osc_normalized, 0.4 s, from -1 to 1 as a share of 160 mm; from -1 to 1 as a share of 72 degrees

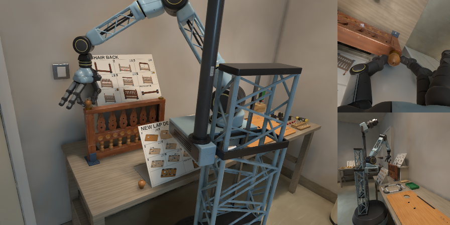R 432 573 1089, 0 0 -100, -51 86 0, 29, tips 0 -27 176, 30 122 159, 0 26 178, -30 123 159. Base. Camera -726 640 1469, 85 -38 -35, -39 -92 6

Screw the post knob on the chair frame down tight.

[0.001, 0.000, -0.001, 0.000, 0.001, -0.197, 0.82, 0.000, 0.032, -0.010, 0.000, -0.052, 0.039, 0.000, -0.045, -0.022, 0.000, -0.059, 0.044, 0.000, 0.000, 0.000]
